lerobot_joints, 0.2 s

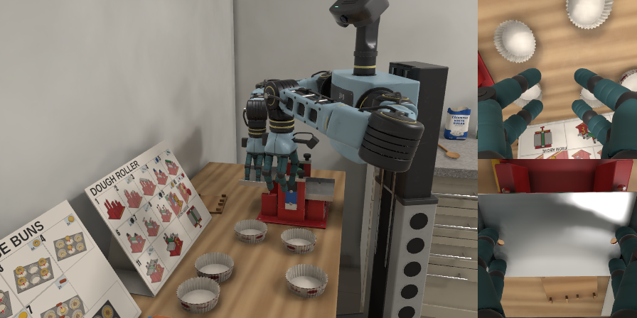R joints 77 50 -87 130 79 -91 11, 349 -136 126, 1 -1 -100, 36 93 -1, 112, tips 18 -65 131, 19 64 132, -19 64 132, -19 -64 132. L joints 97 71 -83 136 101 -97 -56, 333 221 234, 0 0 -100, 55 84 0, 31, tips 19 24 131, 19 -23 131, -19 -23 131, -19 24 131. Torso joints 706. Base. Camera 511 1149 612, -7 -95 -32, -100 8 -2
{"right_j1.pos": 77.4, "right_j2.pos": 50.2, "right_j3.pos": -87.0, "right_j4.pos": 130.2, "right_j5.pos": 78.8, "right_j6.pos": -90.7, "right_j7.pos": 10.9, "right_grip.pos": 100, "right_thumb_x.pos": 18.5, "right_thumb_y.pos": -64.7, "right_thumb_z.pos": 131.2, "right_index_x.pos": 18.6, "right_index_y.pos": 64.3, "right_index_z.pos": 131.6, "right_middle_x.pos": -18.6, "right_middle_y.pos": 64.4, "right_middle_z.pos": 131.6, "right_ring_x.pos": -18.6, "right_ring_y.pos": -64.5, "right_ring_z.pos": 131.6, "left_j1.pos": 96.9, "left_j2.pos": 70.6, "left_j3.pos": -83.4, "left_j4.pos": 136.5, "left_j5.pos": 101.3, "left_j6.pos": -97.4, "left_j7.pos": -56.4, "left_grip.pos": 28, "left_thumb_x.pos": 18.7, "left_thumb_y.pos": 23.7, "left_thumb_z.pos": 131.2, "left_index_x.pos": 18.6, "left_index_y.pos": -23.4, "left_index_z.pos": 130.9, "left_middle_x.pos": -18.6, "left_middle_y.pos": -23.3, "left_middle_z.pos": 130.8, "left_ring_x.pos": -18.6, "left_ring_y.pos": 23.9, "left_ring_z.pos": 131.5, "t1.pos": 705.7, "forward.pos": 0.0, "left.pos": 0.0, "turn_left.pos": 0.0}

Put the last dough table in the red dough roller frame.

{"right_j1.pos": 76.2, "right_j2.pos": 46.4, "right_j3.pos": -87.7, "right_j4.pos": 135.5, "right_j5.pos": 77.5, "right_j6.pos": -91.7, "right_j7.pos": 18.9, "right_grip.pos": 100, "right_thumb_x.pos": 18.5, "right_thumb_y.pos": -72.7, "right_thumb_z.pos": 128.0, "right_index_x.pos": 18.6, "right_index_y.pos": 76.4, "right_index_z.pos": 126.4, "right_middle_x.pos": -18.6, "right_middle_y.pos": 75.4, "right_middle_z.pos": 126.6, "right_ring_x.pos": -18.6, "right_ring_y.pos": -73.5, "right_ring_z.pos": 127.7, "left_j1.pos": 96.9, "left_j2.pos": 70.7, "left_j3.pos": -83.3, "left_j4.pos": 136.5, "left_j5.pos": 101.3, "left_j6.pos": -97.4, "left_j7.pos": -56.3, "left_grip.pos": 28, "left_thumb_x.pos": 18.7, "left_thumb_y.pos": 23.7, "left_thumb_z.pos": 131.2, "left_index_x.pos": 18.6, "left_index_y.pos": -24.0, "left_index_z.pos": 131.1, "left_middle_x.pos": -18.6, "left_middle_y.pos": -23.4, "left_middle_z.pos": 130.8, "left_ring_x.pos": -18.6, "left_ring_y.pos": 23.8, "left_ring_z.pos": 131.5, "t1.pos": 705.8, "forward.pos": -0.2, "left.pos": 0.0, "turn_left.pos": 0.0}
